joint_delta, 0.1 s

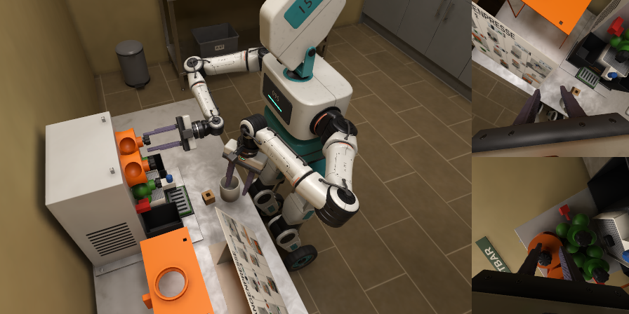R joints 79 29 -103 116 -17 -92 49, 604 -100 340, 100 -6 1, 4 60 -80, 45. L joints 104 54 -82 127 98 -97 -67, 385 200 321, 20 0 -98, 62 -77 12, 52. Torso joints 359. Base. Camera 641 779 1190, -26 -60 -75, -92 40 0

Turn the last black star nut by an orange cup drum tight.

R507482463485501497457499 L500501500501500500500500 B500500500
